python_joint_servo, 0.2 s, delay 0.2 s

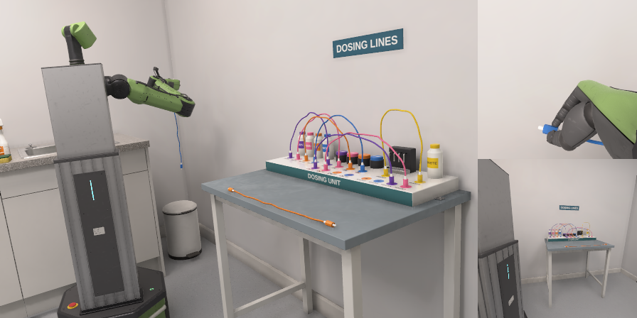R joints 18 64 126 -86 160, 538 -474 1237, 99 -13 2, -12 -97 -22, 3, tips 16 33 125, 16 55 126, 7 45 63, -10 44 56. Torso joints 696. Base. Camera -1952 -230 1220, 95 -23 -19, -25 -96 -9
arm.servo_j([0.309, 1.121, 2.208, -1.499, 2.797])
arm.gripper.move(0.003)
arm.move_thumb(0.016, 0.033, 0.125)
arm.move_index(0.016, 0.055, 0.126)
arm.move_middle(0.007, 0.045, 0.063)
arm.move_ring(-0.010, 0.044, 0.056)
torso.move(0.696)
base.move(0.000, 0.000, 0.000)

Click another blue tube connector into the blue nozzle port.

arm.servo_j([0.596, 1.038, 2.263, -1.627, 2.716])
arm.gripper.move(0.000)
arm.move_thumb(0.017, 0.050, 0.119)
arm.move_index(0.019, 0.038, 0.118)
base.move(0.000, 0.000, 0.001)
